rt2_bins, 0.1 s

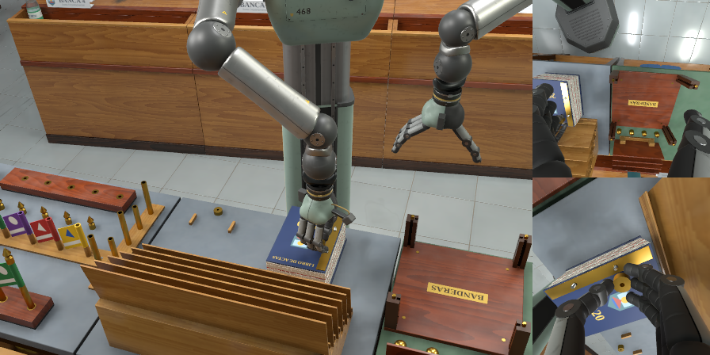R 519 -58 135, 1 0 -100, 75 -66 1, 20, tips 0 -18 145, 23 12 146, 0 19 147, -23 13 146. L 427 225 303, -2 -4 -100, 38 92 -4, 126, tips 0 93 134, 23 -90 136, 0 -91 136, -23 -91 136. Base. Camera 1560 -166 1165, -78 -1 -62, 4 100 -6

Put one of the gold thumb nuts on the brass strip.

0 129 133 125 128 128 135 245 128 128 128 128 128 128 128 128 128 128 128 128 128 128 128 128 128 128 0 128 128 128 128 128 128 128 128 128 128 128 128 128 128 128
